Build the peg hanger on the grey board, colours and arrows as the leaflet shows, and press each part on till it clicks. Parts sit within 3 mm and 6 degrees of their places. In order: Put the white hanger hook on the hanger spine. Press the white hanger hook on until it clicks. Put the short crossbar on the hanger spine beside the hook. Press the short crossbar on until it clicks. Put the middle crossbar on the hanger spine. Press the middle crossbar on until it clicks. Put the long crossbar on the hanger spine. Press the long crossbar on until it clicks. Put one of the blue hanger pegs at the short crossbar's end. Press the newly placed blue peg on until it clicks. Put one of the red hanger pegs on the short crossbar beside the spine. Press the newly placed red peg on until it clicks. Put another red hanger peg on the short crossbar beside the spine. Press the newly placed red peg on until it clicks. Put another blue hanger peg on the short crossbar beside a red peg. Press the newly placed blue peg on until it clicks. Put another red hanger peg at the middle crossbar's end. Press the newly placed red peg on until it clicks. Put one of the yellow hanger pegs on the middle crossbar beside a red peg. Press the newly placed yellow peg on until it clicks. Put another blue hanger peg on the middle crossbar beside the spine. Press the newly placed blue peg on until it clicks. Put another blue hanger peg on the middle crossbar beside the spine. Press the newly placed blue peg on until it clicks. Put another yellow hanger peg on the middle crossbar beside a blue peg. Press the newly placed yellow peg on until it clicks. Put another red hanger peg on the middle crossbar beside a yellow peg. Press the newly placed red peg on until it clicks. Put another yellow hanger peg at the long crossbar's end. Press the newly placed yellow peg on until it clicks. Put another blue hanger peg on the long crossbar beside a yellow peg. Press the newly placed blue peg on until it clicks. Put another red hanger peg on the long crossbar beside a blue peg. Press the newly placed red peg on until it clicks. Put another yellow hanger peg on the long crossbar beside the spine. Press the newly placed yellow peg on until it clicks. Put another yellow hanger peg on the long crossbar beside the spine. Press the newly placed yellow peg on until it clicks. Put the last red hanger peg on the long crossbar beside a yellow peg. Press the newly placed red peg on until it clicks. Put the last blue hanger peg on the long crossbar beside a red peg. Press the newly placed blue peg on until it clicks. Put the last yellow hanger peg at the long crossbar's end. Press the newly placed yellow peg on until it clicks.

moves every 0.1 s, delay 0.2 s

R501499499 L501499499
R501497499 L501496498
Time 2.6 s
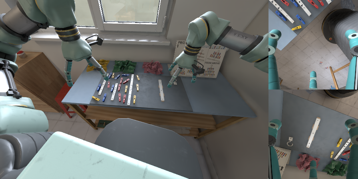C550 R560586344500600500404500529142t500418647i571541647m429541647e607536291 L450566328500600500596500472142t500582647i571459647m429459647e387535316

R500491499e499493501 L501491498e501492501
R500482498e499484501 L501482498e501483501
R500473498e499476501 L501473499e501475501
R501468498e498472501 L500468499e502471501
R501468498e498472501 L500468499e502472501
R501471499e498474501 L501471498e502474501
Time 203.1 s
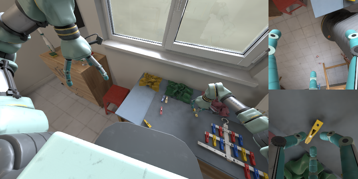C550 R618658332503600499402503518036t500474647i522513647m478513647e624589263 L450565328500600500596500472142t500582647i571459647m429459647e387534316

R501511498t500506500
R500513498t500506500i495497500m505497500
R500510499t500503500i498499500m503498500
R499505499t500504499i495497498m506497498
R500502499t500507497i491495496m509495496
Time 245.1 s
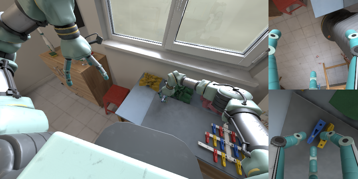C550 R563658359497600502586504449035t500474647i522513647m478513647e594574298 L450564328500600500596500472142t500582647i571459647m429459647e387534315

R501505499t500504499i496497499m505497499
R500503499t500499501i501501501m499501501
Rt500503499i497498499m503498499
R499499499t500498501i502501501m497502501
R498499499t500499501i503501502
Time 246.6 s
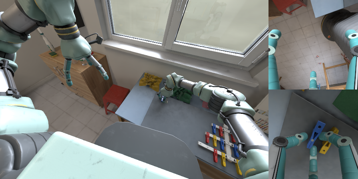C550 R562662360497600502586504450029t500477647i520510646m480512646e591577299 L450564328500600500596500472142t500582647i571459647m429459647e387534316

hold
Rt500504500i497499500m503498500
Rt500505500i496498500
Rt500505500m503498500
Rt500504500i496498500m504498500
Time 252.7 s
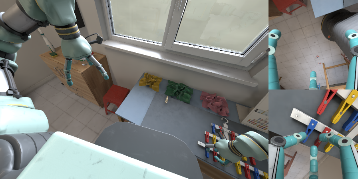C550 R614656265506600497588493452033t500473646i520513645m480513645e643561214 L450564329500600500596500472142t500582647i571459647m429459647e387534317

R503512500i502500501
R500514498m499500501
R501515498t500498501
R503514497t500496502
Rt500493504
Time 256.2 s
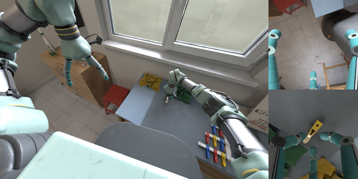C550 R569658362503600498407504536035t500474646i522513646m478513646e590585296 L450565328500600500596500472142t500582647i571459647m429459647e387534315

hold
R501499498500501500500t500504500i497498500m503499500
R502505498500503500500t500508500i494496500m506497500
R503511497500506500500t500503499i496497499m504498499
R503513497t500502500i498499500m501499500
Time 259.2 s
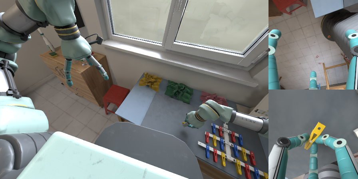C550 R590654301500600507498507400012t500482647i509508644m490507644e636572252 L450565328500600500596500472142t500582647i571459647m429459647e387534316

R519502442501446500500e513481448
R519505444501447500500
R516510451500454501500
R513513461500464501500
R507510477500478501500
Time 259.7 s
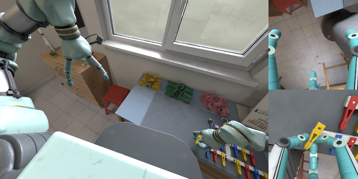C550 R599656276494600506572508431012t500482647i509507644m490507644e643564228 L450565328500600500596500472142t500582647i571459647m429459647e387534316

R503505490500490500500
hold
hold
hold
R500503499500498499500
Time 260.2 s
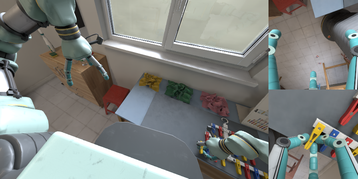C550 R601659269492600504587509452012t500482647i509507644m490507644e643563220 L450565328500600500596500472142t500582647i571459647m429459647e387534316

R501508498501497498500
R501510498
R500508499
hold
R499501499
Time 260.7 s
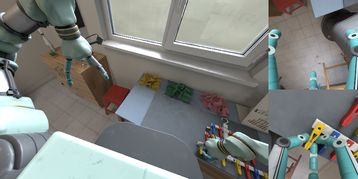C550 R602662268494600505588508454012t500482647i509507644m490507644e643564221 L450565328500600500596500472142t500582647i571459647m429459647e387534316

hold
hold
hold
R499500499t500509496i501497500m499497500
R499500498t500503499i501498500m500499500
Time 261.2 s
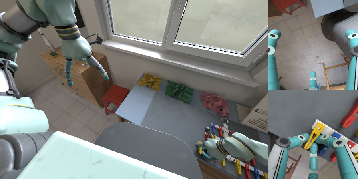C550 R602663268494600505588508454012t500482647i509507644m490507644e643565221 L450565328500600500596500472142t500582647i571459647m429459647e387534316

R499498497t500499500i501500500m499500500
R498494496t500498500i502501500m497501500
R499485497t500497500i503501500m496501500
R502477500498500497500t500496499i504502500m495502500
R512480506494500490500t500492499i511505501m490505501
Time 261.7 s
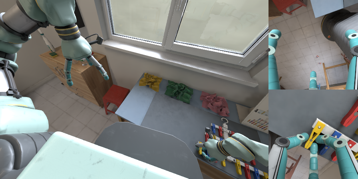C550 R601662267494600505588508454016t500479647i511508645m489508644e643564221 L450565328500600500596500472142t500582647i571459647m429459647e387534316

R520488511490499482500t500494500i511505502m490505502
R520497512490500482500m492504502
R514502509492500487500t500499500i505502501e496502537
R507508504496500493500m498501501
R503512501
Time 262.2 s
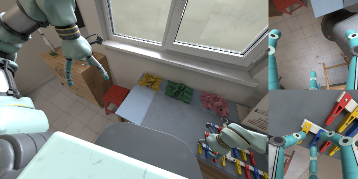C550 R608657271512599494588487455037t500472647i522513646m478513646e643563228 L450565328500600500596500472142t500582647i571459647m429459647e387534316

R500514498500500499500m499500500
R501515497m499500500
R503514497
Rt500494504
Rt500491505
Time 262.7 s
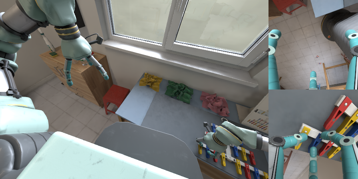C550 R609659272515599493588484455035t500478643i524514647m476514647e643564234 L450565328500600500596500472142t500582647i571459647m429459647e388534317

R506511495t500489506
Rt500488507
R506510495t500481507i505502500m495503500
R505502495t500469506i512507500m488507500
R506492497498499498500t500456503i519511500m482511500
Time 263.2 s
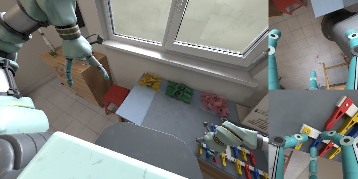C550 R609659272514599494588485455035t500478643i524514647m476514647e643564234 L450565329500600500596500472142t500582647i571459647m429459647e389534317

R506482504499493499500t500450500i518510500m482510500
R505474513500484501500t500454497
R508464522501474503500t500496499
R510457528501465505500t500516502
R513453532501461506500t500520502i501501500
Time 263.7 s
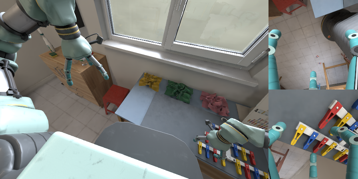C550 R610653274514599494593485465102t500425644i544525647m456526647e642561232 L450564328500600500596500472142t500582647i571459647m429459647e387534316

R514452534500460507500t500512501
R515452534500460507500t500505500
R514452534499460507500e498475510
R512458529499465505500
R508466523498473504500
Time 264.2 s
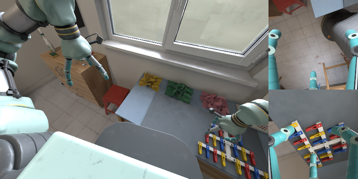C550 R616633289505600501597495523090t500446647i545526647m454526647e643551229 L450564328500600500596500472142t500582647i571459647m429459647e387534316

R504480513499484502500
hold
R500497500500498500500
hold
hold
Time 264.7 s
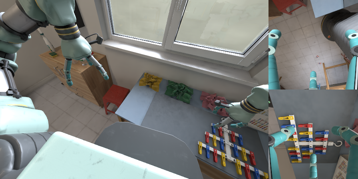C550 R619622297500600500585500552090t500447647i546526647m454526647e643544233 L450564328500600500596500472142t500582647i571459647m429459647e387534316

hold
hold
hold
R500499499
hold
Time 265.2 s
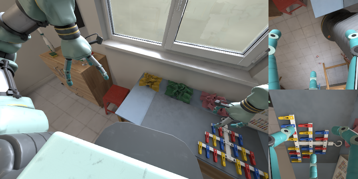C550 R619622297500600500585500552090t500447647i546526647m454526647e643544233 L450564328500600500596500472142t500582647i571459647m429459647e387534316

hold
hold
hold
hold
hold
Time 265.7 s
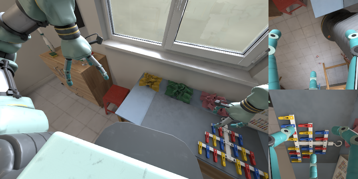C550 R619622297500600500585500552090t500447647i546526647m454526647e643544233 L450564328500600500596500472142t500582647i571459647m429459647e387534316

done
